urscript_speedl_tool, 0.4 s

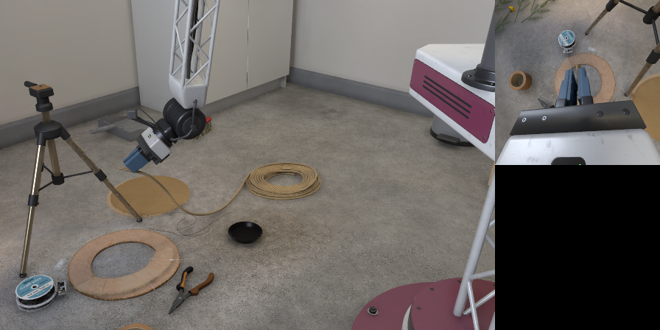R -299 571 1112, -73 59 -34, -42 0 91, 6. Camera 876, 1 45 89, 100 -2 0

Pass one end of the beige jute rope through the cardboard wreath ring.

speedl(in_tool([-0.047, -0.044, 0.218, 0.01, 0.03, -0.01]), a=5)
rq_move(255)
